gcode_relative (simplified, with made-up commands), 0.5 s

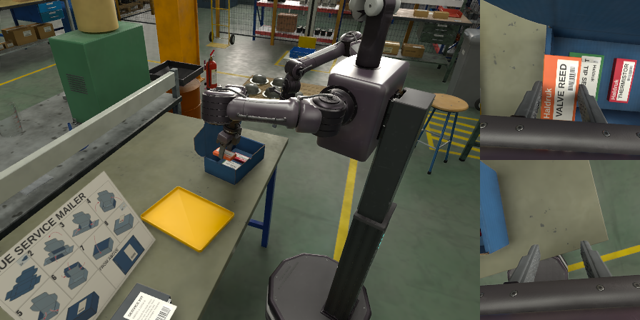R 460 -219 997, 22 1 -98, 5 -100 0, 56. L 504 141 988, 23 2 -97, 7 -100 0, 47. Base. Camera -204 1014 1742, 48 -66 -58, -80 -60 3

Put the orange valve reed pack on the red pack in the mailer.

T1 G91 G1 X0.1 Y-1.0 Z-0.2
T2 G91 G1 X10.7 Y-123.1 Z-12.6 A0.0 B0.0 C0.0 S45.8
